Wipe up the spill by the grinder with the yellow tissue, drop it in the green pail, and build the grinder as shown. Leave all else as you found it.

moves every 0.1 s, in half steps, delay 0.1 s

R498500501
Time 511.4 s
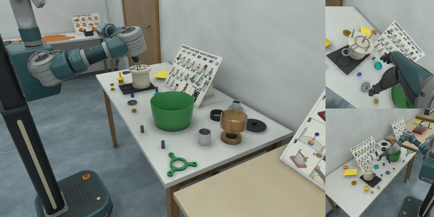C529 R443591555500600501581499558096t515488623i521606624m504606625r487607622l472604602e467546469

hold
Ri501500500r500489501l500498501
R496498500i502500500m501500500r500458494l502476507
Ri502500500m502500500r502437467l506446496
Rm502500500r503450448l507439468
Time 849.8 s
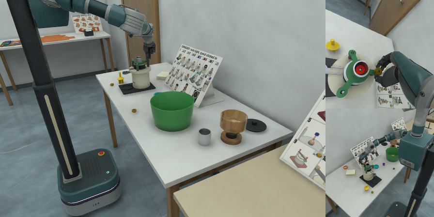C529 R472601606500600499515501599017t515532623i523565625m505564624r491540558l479540552e464533502

R496500502499580498500r499501499l500501499
R497498504498592496500
R499498503500602496500
R499498503500608496500r500501499l500501499
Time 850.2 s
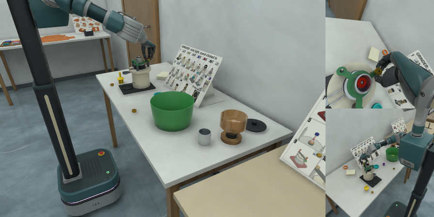C529 R472601606499600499564501577018t515531623i523565625m505563624r490541557l478541552e461540504

R500498504500610496500
R500498504498608496500
R500498504498598496500e462526589
R501498502499584498500t501519494i499492498m501494498r500501500
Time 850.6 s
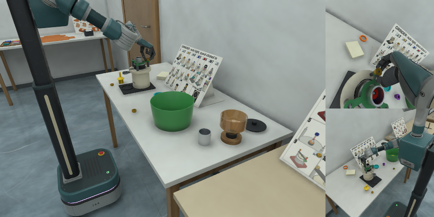C529 R472601607500600500600500509018t515531624i523564625m505563624r490542556l478542551e452551518

R501496502499556498500
R501498502499526498500
hold
R500498500
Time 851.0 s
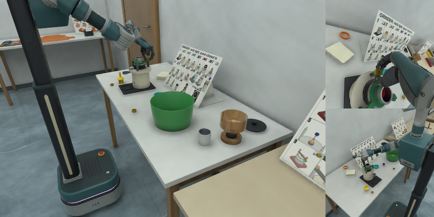C529 R472601607500600501597500475018t512530624i523563625m507564624r490543556l478542551e447554529

Rt504518494i499493498m499493497
Rt502509498i500497499m500496499
R501496502498498501500t499500500i499500500m501500500
R501496502498494501500t500499500i500501500m500501500
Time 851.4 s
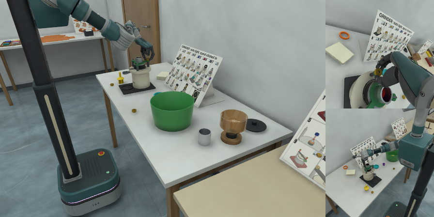C529 R472601607500600500597500475019t513529624i524564625m507564625r490543556l478542551e447554529

R498498501500490500500t500499500i500502500m500502500
R497500499500472500500t500499500i500503500m500503500
R497500499500450500500t500498500i500504500m500504500e525486456
R497498499501426502500t500498499i500502500
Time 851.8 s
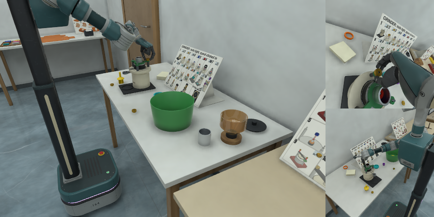C529 R472600607501600500600499495025t513526624i523567625m507567625r490543556l478542551e450552524

R497500499499408503500t500498499m500501500
R497500499499396503500e541462417
R497500499502392504500t501499500i500501500m500501500r500498504l500499501
R497498499502394504500t502499501r500499504l501498505
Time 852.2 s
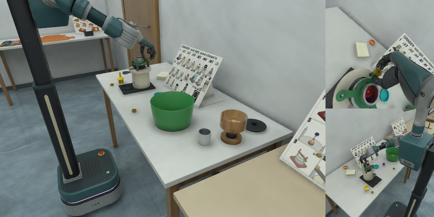C529 R472600607500600499579500562028t513525623i524568625m507568625r490542557l478542551e458545508

R496500500502396504500i500502501r500500505l500498504e533442454
R496498502502404504500r500499505l501498506e536430477
R500496500502418504500t501500500i500501500r500499505
R500496500502428504500r500498503l500500504
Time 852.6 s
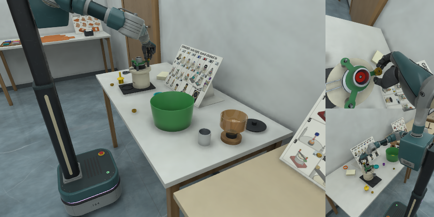C529 R472601606500600499522501598031t514524624i524570626m507569625r490541564l479539558e464533502

R500498500503432501500r500500502l500500502
R499498503503432501500
R496498502501430502500
R496498502501426502500
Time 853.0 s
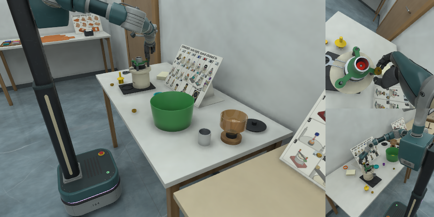C529 R472601606501600499473501596030t515524624i524570625m507569625r490540566l479539560e465531506

R496498502501416502500
R496498502501410502500t500503500i500498500m500498500e488506582
R497498504501414502500t500508500i500492500m500492500
R499498503501430502500t500511500i500489500m500489500
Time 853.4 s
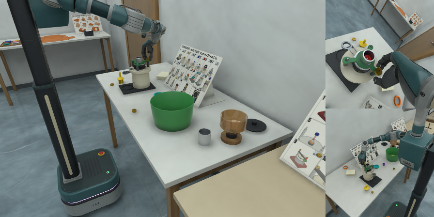C529 R472601606500600500423500563025t515527624i524567625m507567625r490540566l479539560e463533521

R498500501500462500500t500502500i500500499m499500500
R499500498499496498500t501507497i499499498m499500498r500500498l500500498
R498500496499530498500t501515494i499496497m499497496r500500497l501500497
R496500497499556498500t501517494i499492498m500493497e515498441
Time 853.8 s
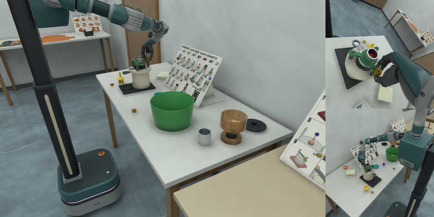C529 R472601607500600500415500553020t515531624i524566624m506565624r490540565l479539559e461532526

R496498500499578498500i499490498m500491497r500500497l501501497
R496498500499592498500r500500497
R496498500499588498500t503515495l500500498
R498498501501578497500r500500497l500500498
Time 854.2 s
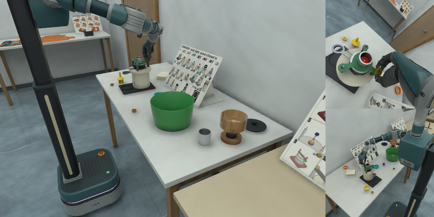C529 R472601606500600499464501593017t514532623i524565625m506565624r491540561l479540555e465531508

R498500501501572497500m500491497l500500498
R498500501501568497500e502496477
R496500502500568500500r499501498l500501498
R496500502500568500500
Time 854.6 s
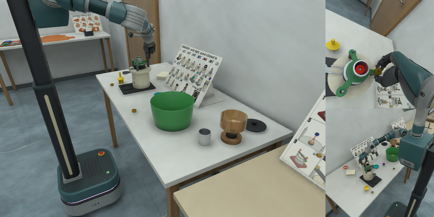C529 R472601606500600499513501599017t515532623i524565625m506564624r490540558l479540553e465530503

R496500502499574498500
R496500502500586496500t501517495r500501499l500501499
R497498504500598496500
R499498503501606497500
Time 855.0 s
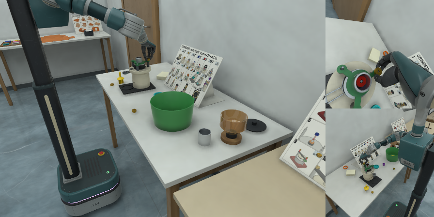C529 R471600606500600500567500574017t515531624i524564625m506564624r490542557l478541551e461540505

R500498504499608498500m500493497r500501499e467546573
R500498504498608496500
R502498504498604496500
R501498502498590496500e465520581
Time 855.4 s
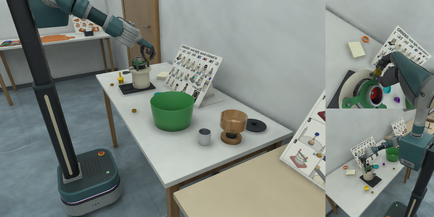C529 R472601607500600501599500515018t514530624i524563625m506563624r490542556l478542551e456547517

R501498502496566497500t504519493m499494498r500501500
R501498502497534499500
hold
hold
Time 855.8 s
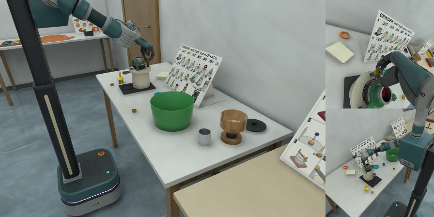C529 R472601607500600500597500476017t513531623i524563625m506563624r490543556l478542551e450551529

Rt504516495i499494498
R500496500499498498500t502507498i499498499m500498499
R500496500500494500500t499500500i500501500m500501500
R500498500500486500500t500499500i500501500
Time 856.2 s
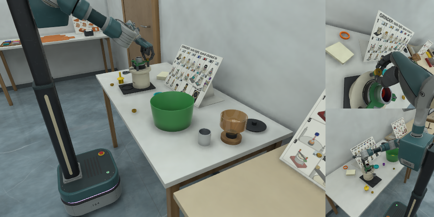C529 R472601607500600500597500477019t513529624i524564624m506564624r490543556l478542551e450551529

R500498500498464501500t500499500i500502500m500502500
R498498501498438501500t500499500i500503500m500503500
R499500498499416503500t500498499m500504500e538472429
R498500496501400502500m500502500
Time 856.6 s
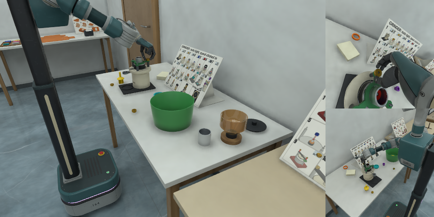C529 R472600607500600499599500517025t513526624i524567625m506567624r490543556l478542551e455548519

R498500496502392504500
R496500500500390504500t499500500e535450428
R496498500501392502500t500499500i500501500m500501500r500498502l500499501
R496498502502396504500t501499501i500502501m500501501r500497504l500499503e533432468
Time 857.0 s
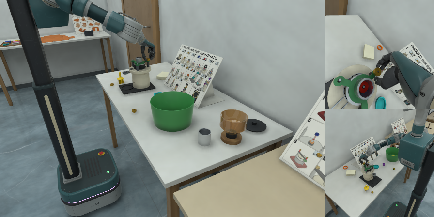C529 R472600606501600499559501581027t513525623i524567625m506568624r490543556l478541551e462538504

R498498501502410504500m501502501r500497504l501497504e530430489
R501496502504426503500t501499501r500499506l501499505
R500498500501434502500i500501500
R500496500501436502500l500500503
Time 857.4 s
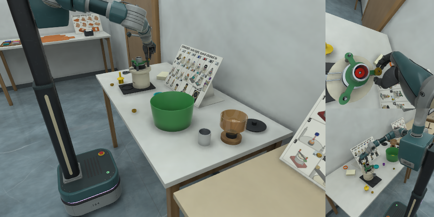C529 R472601606500600499505501600030t514524624i524569625m507570625r490540563l479539557e467527504

R498496501501436502500t501500500r500500502
R496498502501436502500r500500502l500500502
R496498504501430502500e483540538
R497498504501416502500
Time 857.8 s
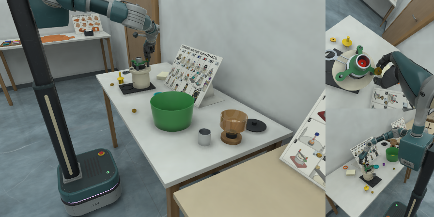C529 R472600606501600499459501591031t515524624i524570625m507570625r490540565l479539559e465530509

R498500501501406502500t500503500i500497500m500497500
R498500501501412502500t500508500i500491500m500491500
R496502502501428502500t500502500i500498500m500499500
R497502499500460500500t501507498i499497499m500497498r500500499l500500499
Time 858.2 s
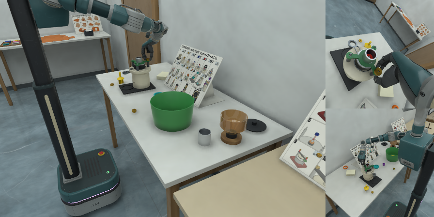C529 R472601607500600500414499551021t515529624i524565626m507565626r490540566l479539559e461533526

R499502498499490498500t501515495i499493497m499494497r500500497l500500497
R499502498499504498500t502525491i498488496m499489495l501500497
R497500499499510498500t502522492r500500497
R497500499499526498500t502522492i498487496m500489496r500500497l501501498
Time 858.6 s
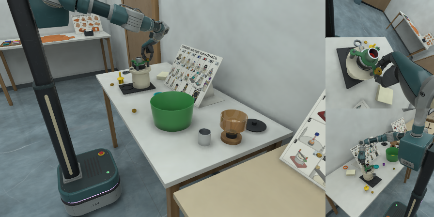C529 R472601606500600500413500550018t515532623i523565625m506564624r490540563l479539556e461533527

R497500499499546498500l500501498
R497500499499564498500r500500497l500500498
R498500501499576498500t505522492m499488495r500500497l500500498e511500429
R498500501501582497500
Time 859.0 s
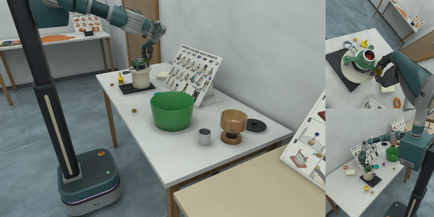C529 R472601606500600499441501581017t513532623i524564625m506564624r491540559l479540554e463534514

R498500501501582497500r500501498l500501498
R498500501501578497500
R498500501500574500500e494514465
R498500501500568500500m500489496r499501499l500501499e482540473
